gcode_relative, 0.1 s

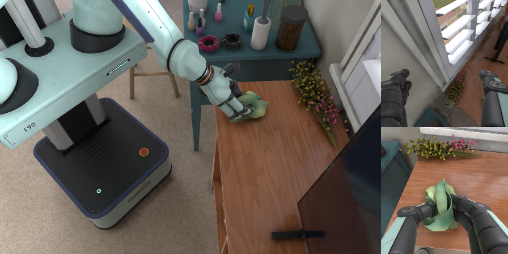R 555 303 797, 45 48 -75, 74 -67 0, 5, tips 0 -15 177, 15 13 177, -15 12 177. L 578 510 1155, 83 7 -56, -4 -98 -19, 152, tips 0 92 177, 15 -91 178, -15 -91 178. Camera 821 -190 1484, -40 39 -83, 73 68 -2

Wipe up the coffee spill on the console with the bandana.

T1 G91 G1 X0.0 Y0.0 Z0.0 A0.0 B0.0 C0.0 S0.0
T1 M100 (thumb) 0.0 -9.2 2.7
T1 M100 (index) 0.0 11.0 4.7
T1 M100 (middle) 0.0 10.4 5.4
